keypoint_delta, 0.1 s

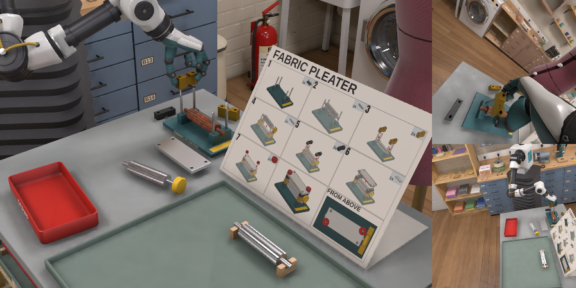R -73 648 1372, 6 100 -7, 88 -2 47, 47, tips 16 14 125, 24 81 126, 6 71 125, -10 42 60, -22 40 54. Base. Camera 786, 0 52 85, 100 0 0

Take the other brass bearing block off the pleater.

R500489500515501507486501492t501510499i499492499m500499499r500500499l501500499 B500500500
